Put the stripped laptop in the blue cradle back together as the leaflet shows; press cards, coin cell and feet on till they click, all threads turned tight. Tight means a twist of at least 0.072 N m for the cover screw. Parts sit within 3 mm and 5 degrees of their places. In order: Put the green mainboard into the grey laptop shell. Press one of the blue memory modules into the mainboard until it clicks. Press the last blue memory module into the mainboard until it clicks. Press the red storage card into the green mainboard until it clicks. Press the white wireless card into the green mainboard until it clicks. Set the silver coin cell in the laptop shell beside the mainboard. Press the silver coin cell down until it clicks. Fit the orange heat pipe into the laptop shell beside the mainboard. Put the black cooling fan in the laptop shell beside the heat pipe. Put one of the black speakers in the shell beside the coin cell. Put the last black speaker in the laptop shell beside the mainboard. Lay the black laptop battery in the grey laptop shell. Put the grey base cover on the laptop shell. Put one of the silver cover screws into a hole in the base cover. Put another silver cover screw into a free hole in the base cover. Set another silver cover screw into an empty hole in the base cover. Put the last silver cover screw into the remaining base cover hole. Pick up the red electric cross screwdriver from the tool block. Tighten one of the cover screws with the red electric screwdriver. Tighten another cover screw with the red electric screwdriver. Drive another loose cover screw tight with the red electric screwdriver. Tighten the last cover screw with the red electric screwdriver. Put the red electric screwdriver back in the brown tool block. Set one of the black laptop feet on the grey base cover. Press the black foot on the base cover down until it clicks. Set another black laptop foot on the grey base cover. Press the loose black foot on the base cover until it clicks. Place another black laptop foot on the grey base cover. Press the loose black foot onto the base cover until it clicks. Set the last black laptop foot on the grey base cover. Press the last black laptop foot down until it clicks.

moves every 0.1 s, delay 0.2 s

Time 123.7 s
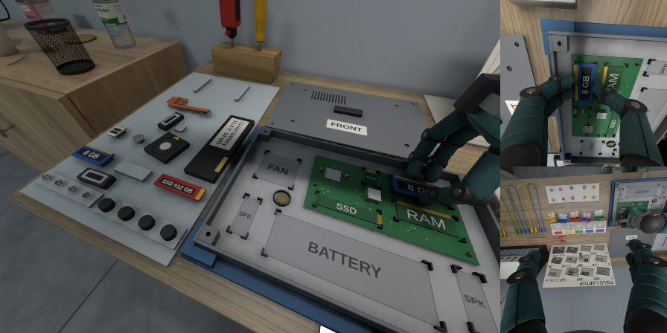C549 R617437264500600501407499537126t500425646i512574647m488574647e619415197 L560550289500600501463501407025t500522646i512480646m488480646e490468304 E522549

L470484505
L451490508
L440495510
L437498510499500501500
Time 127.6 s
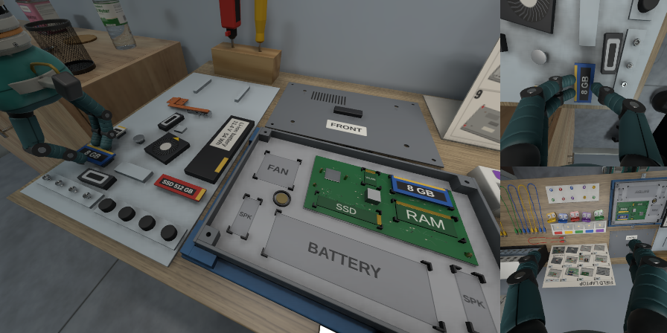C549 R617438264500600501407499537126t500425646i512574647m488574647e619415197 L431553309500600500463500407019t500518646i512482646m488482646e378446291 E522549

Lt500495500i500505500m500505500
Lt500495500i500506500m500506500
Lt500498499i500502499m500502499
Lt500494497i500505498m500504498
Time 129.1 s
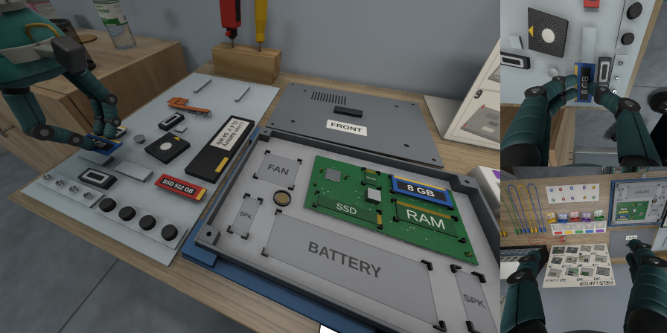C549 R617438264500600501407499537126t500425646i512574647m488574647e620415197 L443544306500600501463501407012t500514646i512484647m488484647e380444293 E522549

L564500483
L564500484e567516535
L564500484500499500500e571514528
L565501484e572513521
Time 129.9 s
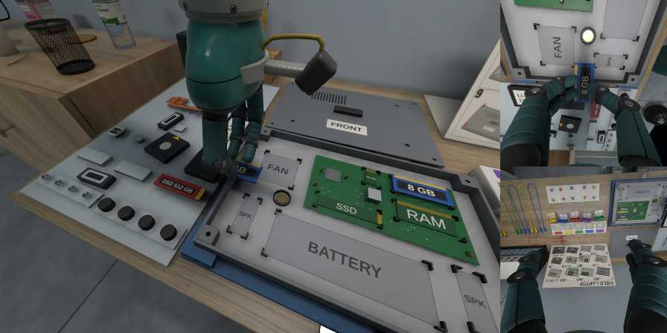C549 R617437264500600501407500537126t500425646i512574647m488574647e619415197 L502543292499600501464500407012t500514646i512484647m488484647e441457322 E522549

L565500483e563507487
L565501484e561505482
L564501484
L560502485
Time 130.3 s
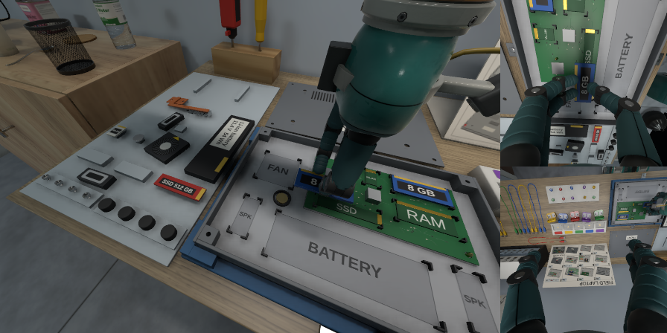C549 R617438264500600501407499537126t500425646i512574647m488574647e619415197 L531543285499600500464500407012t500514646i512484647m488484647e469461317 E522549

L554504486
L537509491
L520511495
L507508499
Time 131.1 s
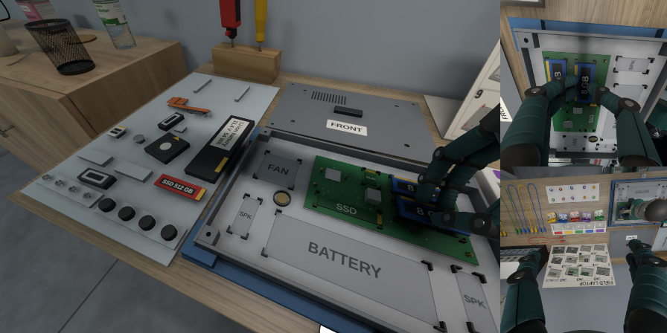C549 R617438264500600501407499537126t500425646i512574647m488574647e620415197 L555547278500600500464500407012t500514646i512484647m488484647e490467305 E522549

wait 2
L501502500501501500500
L502504499
L502505499500501499500
L501504499
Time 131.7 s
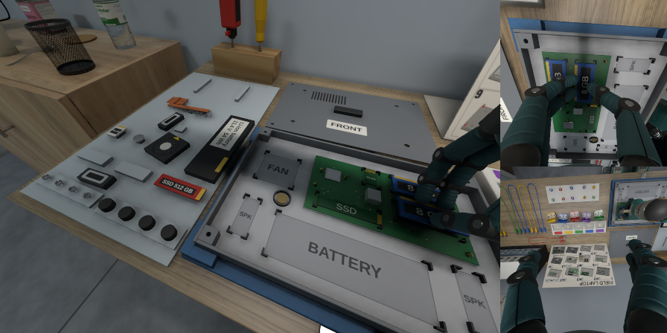C549 R617438264500600501407499537126t500425646i512574647m488574647e619415197 L556548278500600501463501407012t500514646i512484647m488484647e490468304 E522549

L500502500
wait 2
L500502500
L500504500
L500507500
L500510500
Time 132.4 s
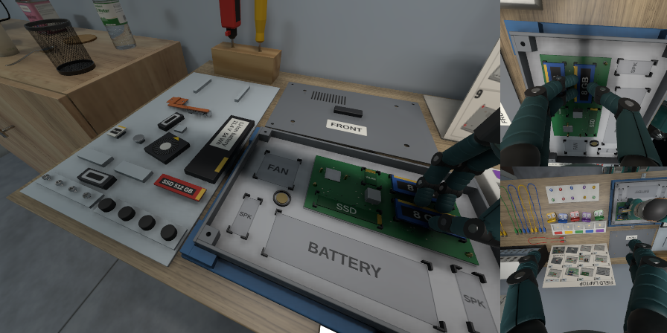C549 R617438264500600501407499537126t500425646i512574647m488574647e619415197 L556549278501600501463501407012t500514646i512484647m488484647e490468304 E522549

L499512500
L499514500
L499515500
hold
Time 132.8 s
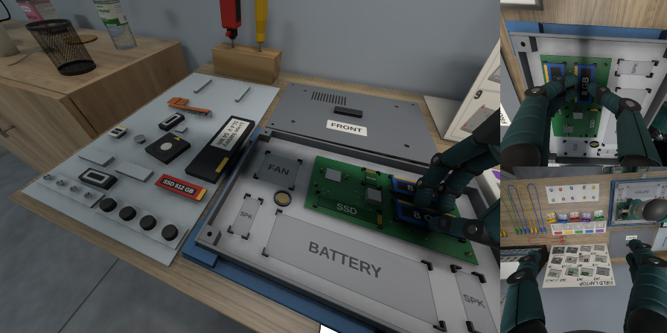C549 R617438264500600501407499537126t500425646i512574647m488574647e620415197 L556550278501600501463501407012t500514645i512484647m488484646e490469304 E522549

hold
hold
L499515500
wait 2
L500500500t500490497i500507498m500507498
L500499500t500497498i500503499m500503499
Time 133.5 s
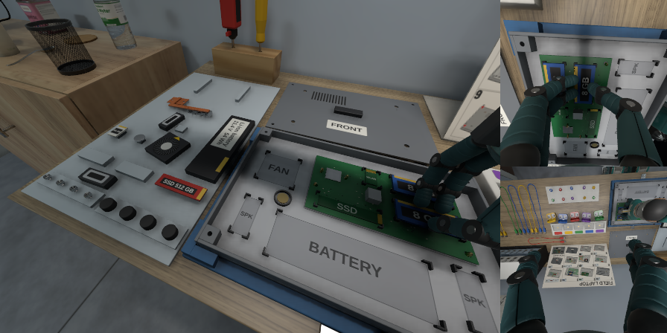C549 R617438264500600501407500537126t500425646i512574647m488574647e620415198 L556550278501600501463501407013t500514645i512485646m488485646e490469304 E522549

Lt500504500i500498500m500498500
Lt500506500i500496500m500496500
Lt500506500
hold
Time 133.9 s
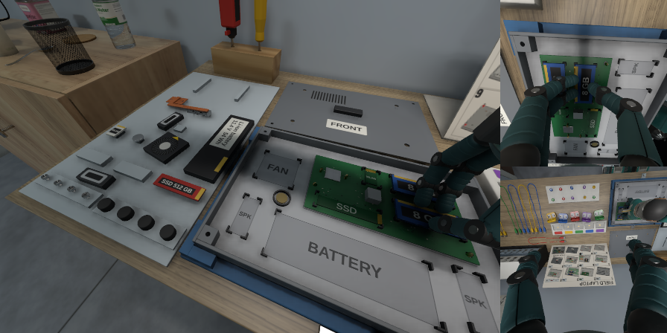C549 R617437264500600501407499537126t500425646i512574647m488574647e620415197 L556549278501600501463501407016t500517645i512484646m488484646e490468304 E522549

Lt500501500
hold
L498499500
L495491500
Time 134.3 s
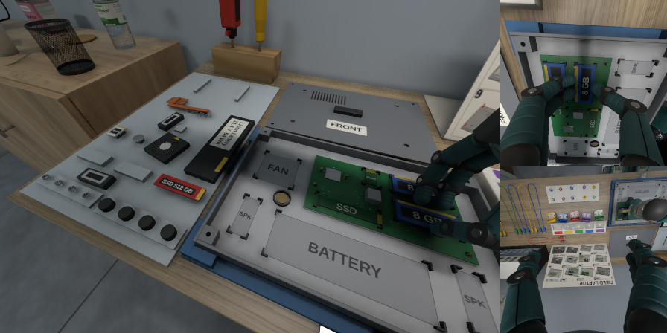C549 R617437264500600501407499537126t500425646i512574647m488574647e619415197 L556550278501600501463501407022t500520645i512481647m488481646e490468304 E522549

L489484502
L471485505t500491497i500507498m500507498
L453490508t500498500i500502500m500502500
L443495510500500501500t500488496i500510497m500510497
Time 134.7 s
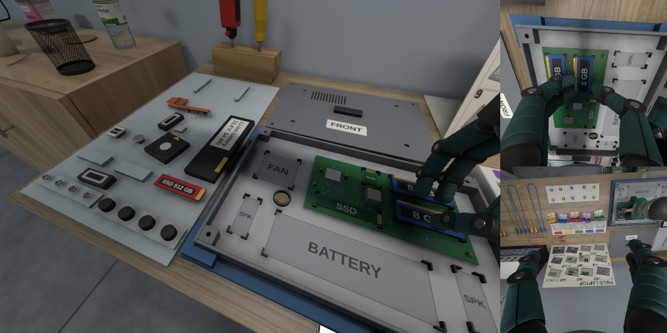C549 R617438264500600501407499537126t500425646i512574647m488574647e619415197 L552545279501600501463501407022t500520645i512481647m488481646e488466306 E522549

L439498511t500502501i500499501m500499501
L438500511t500503502
L438501510
L438500510499500501500
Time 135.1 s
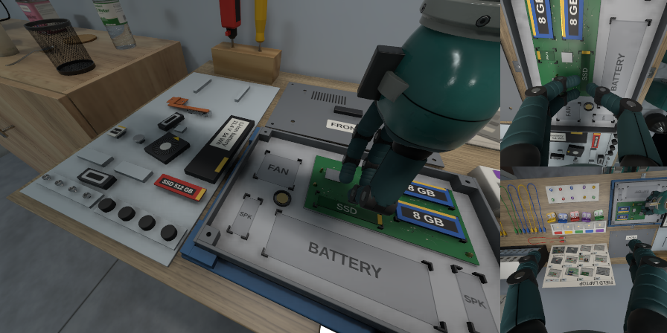C549 R617438264500600501407499537126t500425646i512574647m488574647e619415197 L524543284501600501463502407012t500515644i512485646m488485646e463460319 E522549

L438500511t500501500
L439500511e440489501
L440501510e439488496
L444502509e441490491
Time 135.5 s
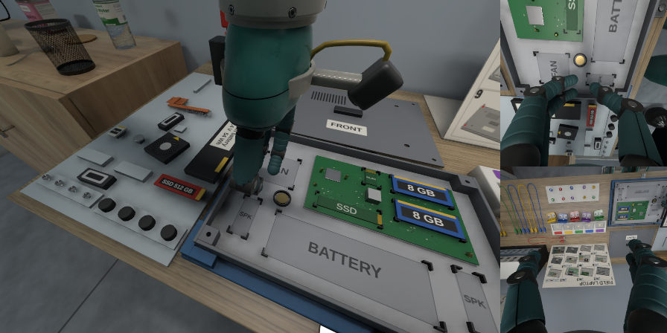C549 R617438264500600501407499537126t500425646i512574647m488574647e619415197 L496543288500600501463501407017t500518646i512484647m488484646e436457322 E522549

L450504508
L465508506
L481510504
L493507502
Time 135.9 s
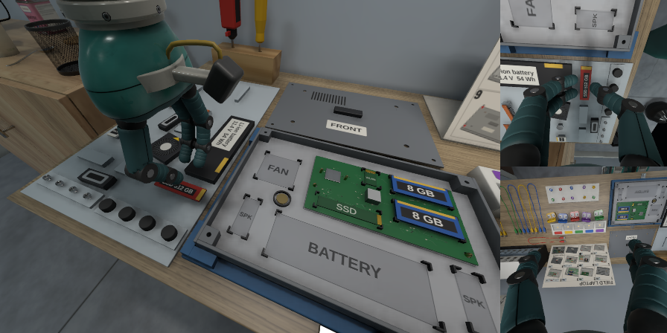C549 R617438264500600501407499537126t500425646i512574647m488574647e620415197 L477544292500600501463501407017t500518645i512484647m488484646e417454318 E522549

hold
hold
hold
hold
hold
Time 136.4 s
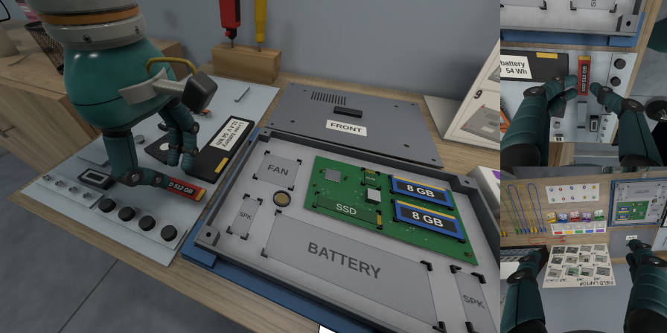C549 R617438264500600501407499537126t500425646i512574647m488574647e619415197 L473547292500600501463501407017t500518645i512484647m488484646e412455317 E522549

hold
L500508501
L501515501500499500500
L501517500
L500514500
hold
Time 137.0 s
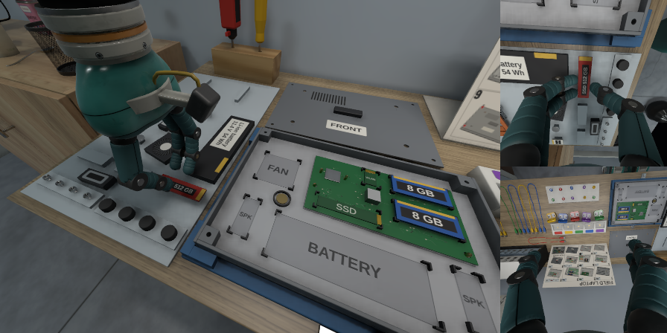C549 R617438264500600501407499537126t500425646i512574647m488574647e619415197 L474551292500600501463501407017t500518645i512484647m488484646e413459317 E522549

L500502500
hold
Lt500495500i500505500m500505500
hold
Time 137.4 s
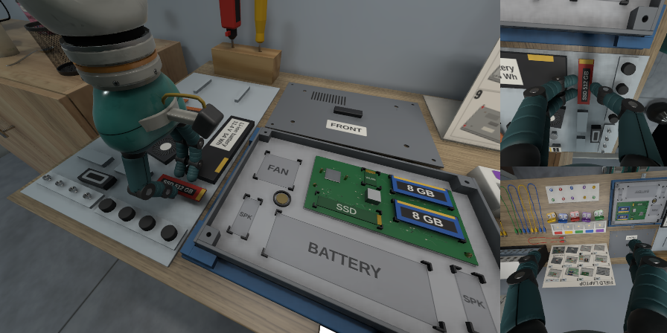C549 R617438264500600501407499537126t500425646i512574647m488574647e619415197 L474554293500600501463501407017t500518645i512484647m488484646e413460317 E522549

Lt500495500i500505500m500505500
Lt500495500i500505500m500505500
Lt500495500i500505500m500505500
Lt500495500i500505500m500505500
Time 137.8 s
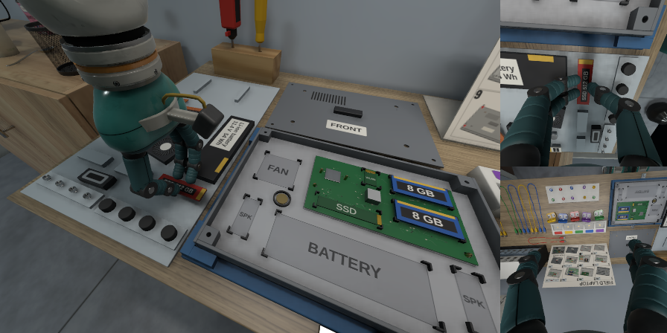C549 R617438264500600501407499537126t500425646i512574647m488574647e619415197 L474553293500600501463501407007t500512645i512488647m488489647e413460317 E522549

Lt500500499i500506500m500500499
Lt500496498i500503498m500503498
Lt500492496i500506497m500506497
Lt500488495i500508496m500508497
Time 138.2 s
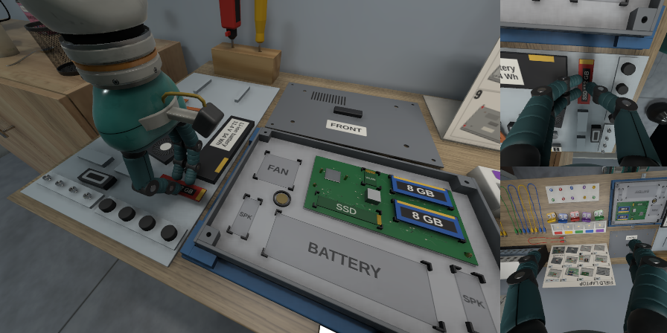C549 R617438264500600501407499537126t500425646i512574647m488574647e619415197 L474553293500600501463501407005t500512646i512490648m488490647e413460317 E522549

hold
hold
L500494500t500489495
L502486499
L513479498
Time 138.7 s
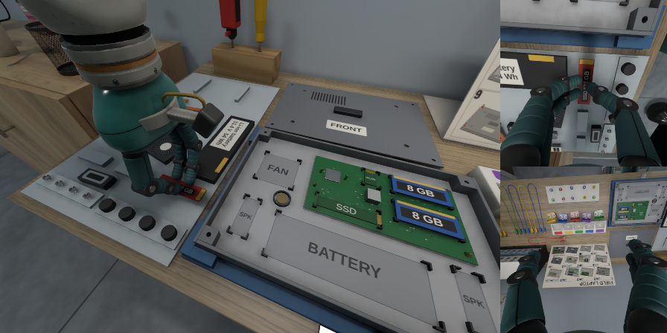C549 R617438264500600501407499537126t500425646i512574647m488574647e619415197 L474553292500600501463501407005t500512646i512490647m488490647e413459317 E522549

L527477496e526488508
L543484493e545495512
L554492491e558503511
L559497489e562507507
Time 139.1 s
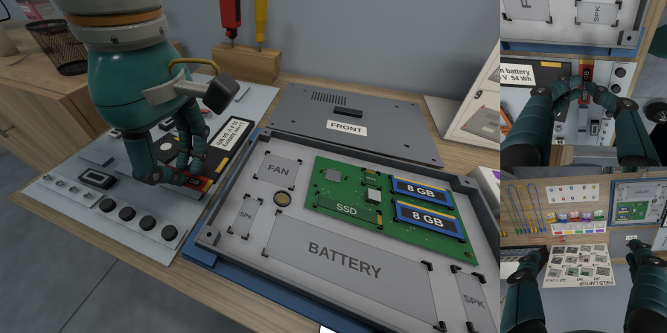C549 R617438264500600501407499537126t500425646i512574647m488574647e620415197 L482544291500600501463501407005t500512646i512490647m488490647e424456320 E522549

L559499489e560508502
L559500489e558509497
L558500490500500499500e554508493
L554502491e548508490
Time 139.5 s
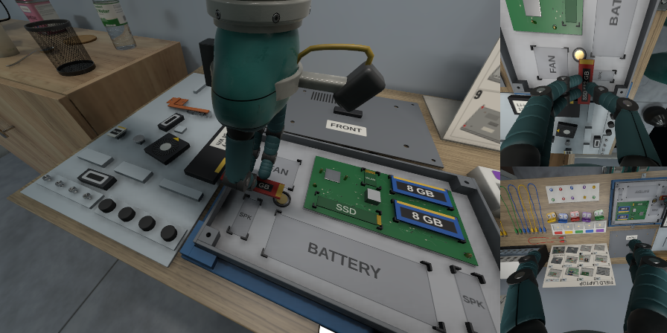C549 R617438264500600501407500537126t500425646i512574647m488574647e619415197 L508543287500600501463500407005t500512646i512490647m488490647e451459321 E522549

L546505492e541509488
L531508494e527509490
L516510497e514508494
L505508499
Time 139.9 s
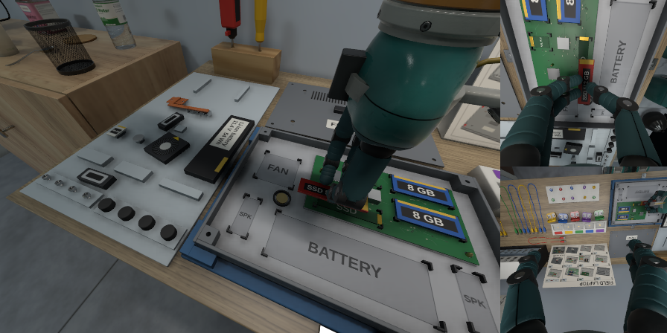C549 R617438264500600501407499537126t500425646i512574647m488574647e619415197 L528544283500600500464500407005t500512646i512490647m488490647e466462318 E522549

L501503500
hold
hold
hold
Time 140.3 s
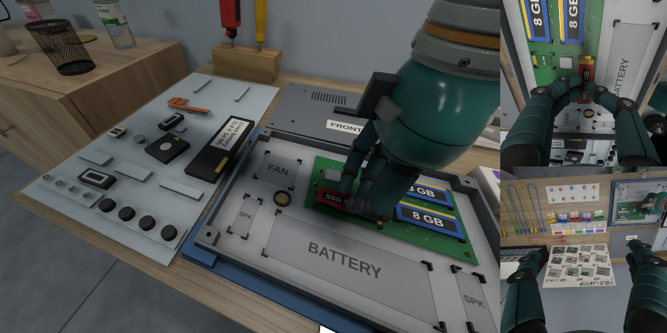C549 R617438264500600501407499537126t500425646i512574647m488574647e619415197 L532547282500600500463501407005t500512646i512490647m488490647e470464316 E522549

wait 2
L500503500
L500506500
L501506499
L501505500
hold
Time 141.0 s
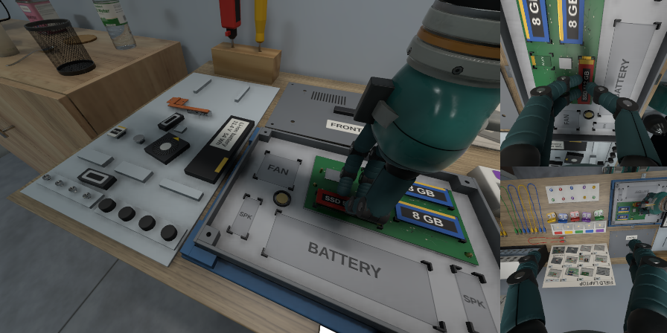C549 R617438264500600501407499537126t500425646i512574647m488574647e619415197 L532548282500600500464500407005t500512646i512490647m488490647e471465316 E522549

hold
hold
L500502500
L500505500
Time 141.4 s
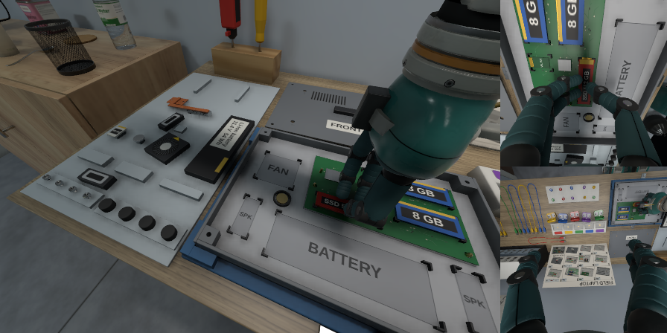C549 R617438264500600501407499537126t500425646i512574647m488574647e619415197 L532549282500600500463501407005t500512646i512490647m488490647e471466316 E522549

L500507500
L500510500
L499512500
L500513500
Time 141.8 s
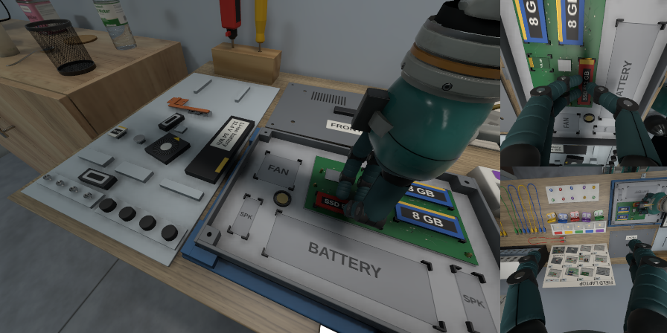C549 R617438264500600501407499537126t500425646i512574647m488574647e620415197 L532550282501600501463501407005t500512646i512490647m488490646e471466316 E522549

hold
L500514499
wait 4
L500500500t500490497i500507498m500507498
L500499500t500495498i500502499m500502499
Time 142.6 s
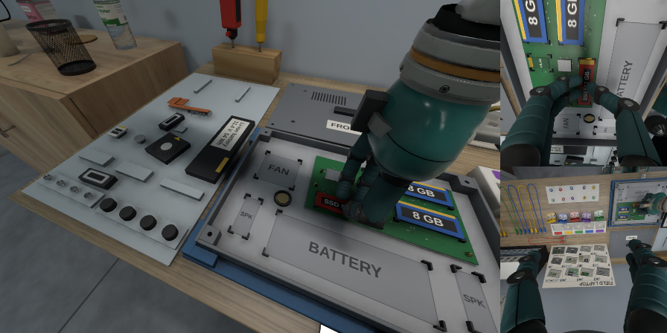C549 R617438264500600501407500537126t500425646i512574647m488574647e620415197 L533550282501600501463501407005t500512645i512490646m488490646e471466316 E522549

Lt500502500i500497500m500497500
Lt500504500i500495500m500495500
Lt500505500i500494500m500494500
Li500496500m500496500
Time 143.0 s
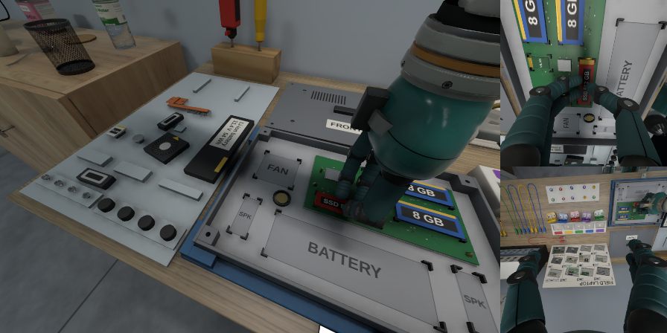C549 R617437264500600501407499537126t500425646i512574647m488574647e620415197 L532550282500600501463501407008t500513645i512489646m488488646e471466316 E522549

Lt500501500
hold
L499499500
L496492501
L490484504500498500500t500502500i500498500m500498500
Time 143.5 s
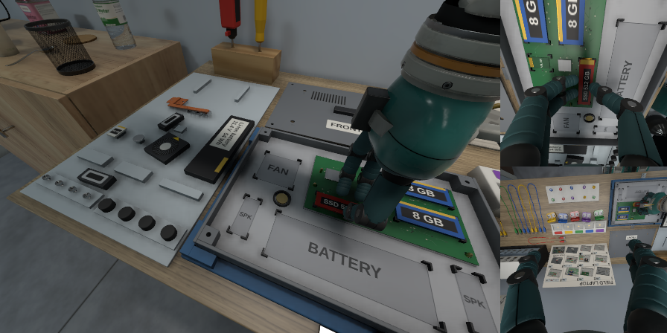C549 R617438264500600501407499537126t500425646i512574647m488574647e619415197 L532550282500600501464501407015t500516646i512485647m488485646e471466316 E522549

L474484511500492500500
L458489518500486500500m500499500
L448495523499480501500
L445498525499476501500
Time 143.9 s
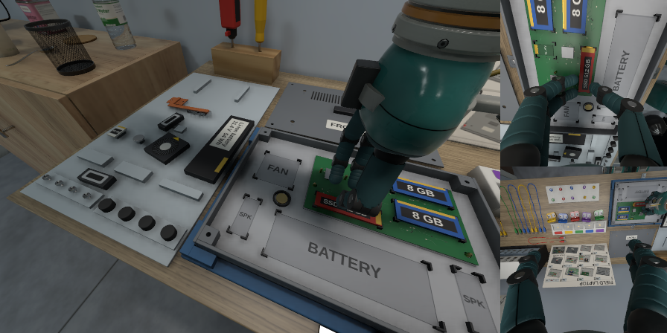C549 R617438264500600501407499537126t500425646i512574647m488574647e619415197 L524544286501600501471501404017t500518646i512483647m488483646e459461320 E522549

L444500524500473500500
L444501524500471500500e437491498
L444501524500469501500
L445500524500469501500
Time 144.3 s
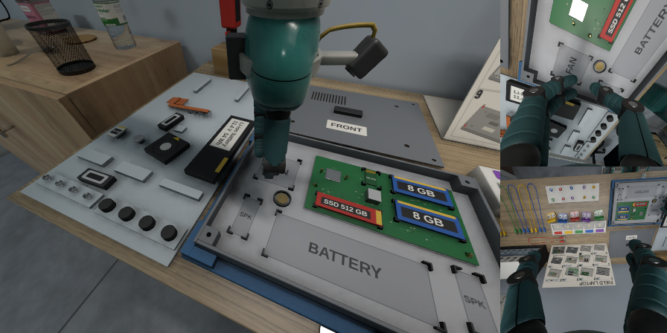C549 R617438264500600501407499537126t500425646i512574647m488574647e619415197 L500543296501600501508500400018t500518646i512483647m488483646e431458321 E522549

L445500524500469501500
L445500525500468501500
L445500525500469501500
L445500525500470501500e454484471
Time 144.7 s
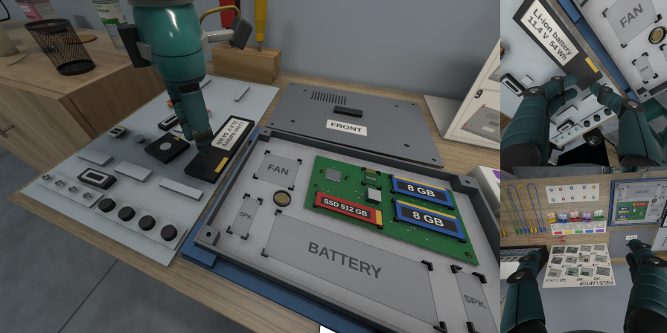C549 R617438264500600501407499537126t500425646i512574647m488574647e619415197 L475543307500600501553500415018t500518646i512483647m488483646e405454314 E522549

L445501525500472500500e459483469
L445501525500475500500
L448503523500480501500
L455504521500484501500
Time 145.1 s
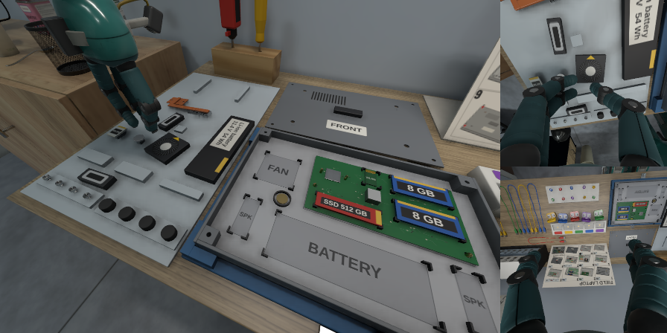C549 R617438264500600501407499537126t500425646i512574647m488574647e619415197 L454543316500600501582500443018t500518646i512483647m488483646e390449303 E522549

L469507514500490500500
L483509507500496500500
L494507503
hold
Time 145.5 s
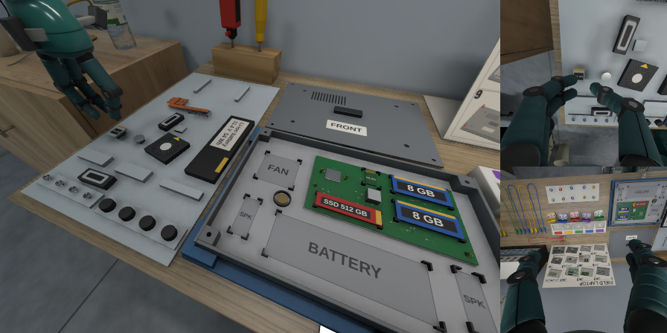C549 R617438264500600501407499537126t500425646i512574647m488574647e620415197 L434545325500600500594500465018t500518646i512483647m488483646e380446294 E522549

hold
hold
hold
hold
hold
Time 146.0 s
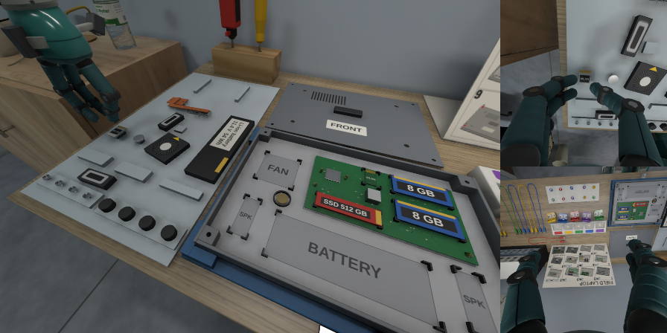C549 R617438264500600501407499537126t500425646i512574647m488574647e619415197 L433546325499600500594501465018t500518646i512483647m488483646e380446294 E522549

L500508500
L501515500501501500500
L500516500
L500513500
L500508500
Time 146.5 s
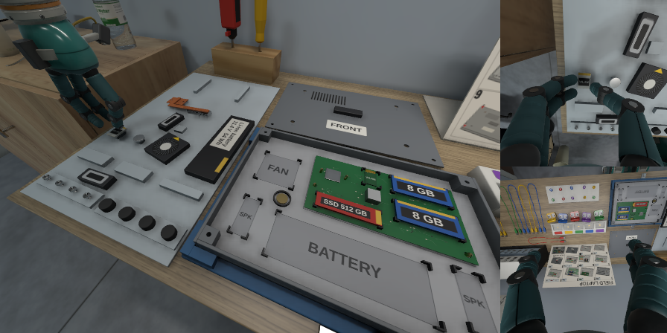C549 R617438264500600501407499537126t500425646i512574647m488574647e619415197 L433551325499600501593501464018t500518646i512483647m488483646e381449295 E522549

L500503500
hold
Lt500496500i500504500m500504500
Lt500495500i500505500
Lt500495500i500505500m500505500
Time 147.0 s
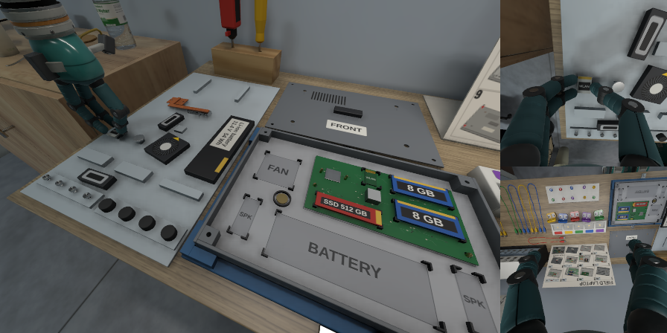C549 R617438264500600501407499537126t500425646i512574647m488574647e619415197 L433553325499600501593501464018t500518646i512483647m488483646e382450296 E522549

Li500505500m500505500
Lt500497499i500502499m500501499
Lt500494498i500505499m500504499
Lt500492497i500505498m500505498
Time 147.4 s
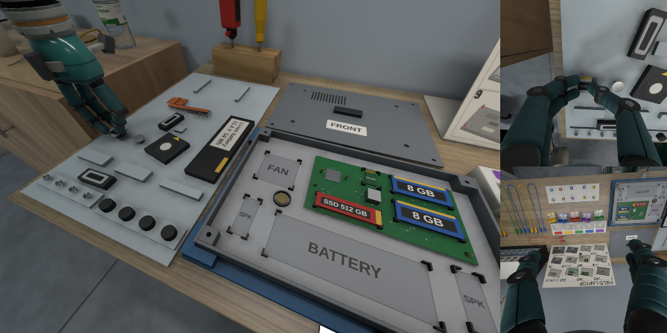C549 R617438264500600501407499537126t500425646i512574647m488574647e619415197 L433553325499600501593501464008t500513645i512488647m488488647e381450296 E522549

Lt500492497i500506498
Lt500492497m500506498
Lt500491496i500507497
hold
L500499500
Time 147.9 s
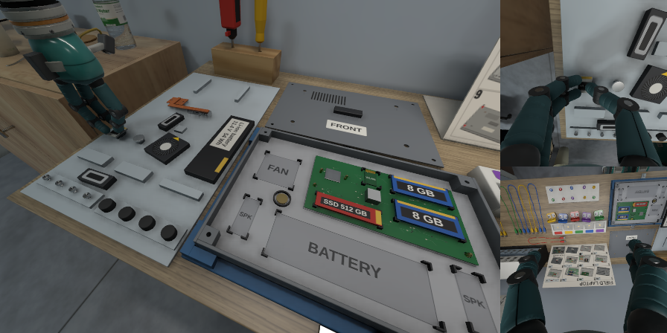C549 R617438264500600501407499537126t500425646i512574647m488574647e619415197 L433553325499600501593501464005t500511645i512489646m488489646e381450296 E522549

L500493500
L503486500
L514479496
L528476492
L543483488e520501519
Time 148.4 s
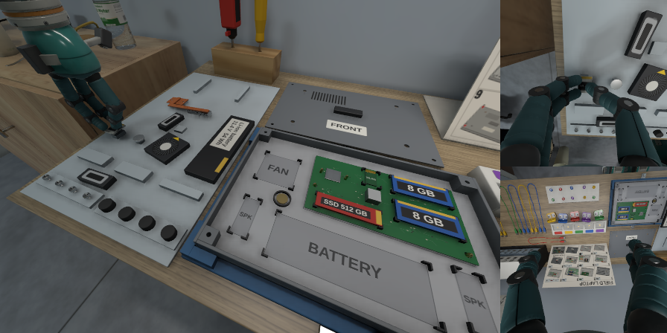C549 R617438264500600501407499537126t500425646i512574647m488574647e619415197 L433550325499600501593501464005t500511645i512489646m488489646e381448295 E522549

L554492484e531506529
L559497483499501500500
L559500483
L559500483
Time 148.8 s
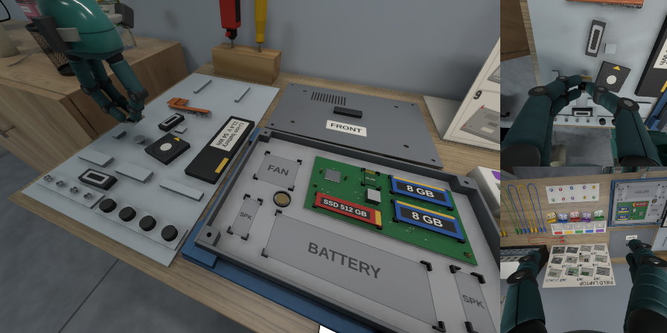C549 R617438264500600501407499537126t500425646i512574647m488574647e619415197 L451543320500600501593501464005t500511645i512489646m488489646e388449302 E522549

L559500483e553513527
L559500483e556511523
L559500483e558512518
L559500483e559512513
